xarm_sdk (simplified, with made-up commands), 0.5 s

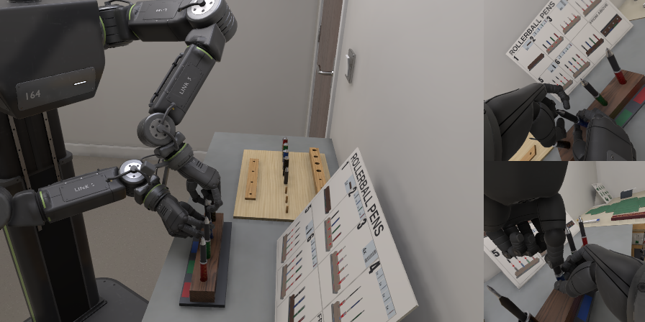R 506 69 73, 58 62 -53, 73 -69 0, 7, tips 12 28 105, 20 47 106, 4 48 105, -8 36 47, -18 35 43. L 502 69 119, 3 5 -100, -91 -41 -4, 0, tips 4 -33 90, 24 -50 91, 5 -36 60, -8 -33 55, -18 -33 49. Base. Camera 977 -480 616, -51 73 -46, 81 58 2
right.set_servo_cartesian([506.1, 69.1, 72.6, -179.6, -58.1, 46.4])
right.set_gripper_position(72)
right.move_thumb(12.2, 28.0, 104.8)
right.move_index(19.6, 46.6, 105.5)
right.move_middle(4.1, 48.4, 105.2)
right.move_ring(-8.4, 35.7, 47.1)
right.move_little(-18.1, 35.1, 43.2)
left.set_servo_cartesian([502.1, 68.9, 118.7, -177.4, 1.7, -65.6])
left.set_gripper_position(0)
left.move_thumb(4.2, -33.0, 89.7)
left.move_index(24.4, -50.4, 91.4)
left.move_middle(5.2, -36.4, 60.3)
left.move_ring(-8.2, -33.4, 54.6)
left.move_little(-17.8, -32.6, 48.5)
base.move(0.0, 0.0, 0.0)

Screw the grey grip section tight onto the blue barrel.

right.set_servo_cartesian([504.9, 68.3, 72.3, -179.6, -58.1, 46.4])
right.set_gripper_position(0)
right.move_thumb(11.9, 47.0, 97.8)
right.move_index(17.2, 34.5, 100.4)
right.move_middle(5.0, 38.5, 101.2)
right.move_ring(-8.9, 35.3, 47.5)
right.move_little(-17.8, 35.1, 43.2)
left.set_servo_cartesian([501.9, 68.4, 118.8, -177.5, 1.8, -65.6])
left.set_gripper_position(23)
left.move_thumb(15.2, -32.0, 88.9)
left.move_index(15.2, -51.1, 90.6)
left.move_middle(5.2, -36.4, 60.4)
left.move_ring(-8.2, -33.4, 54.3)
left.move_little(-17.6, -32.6, 48.6)
base.move(0.1, 0.0, 0.0)
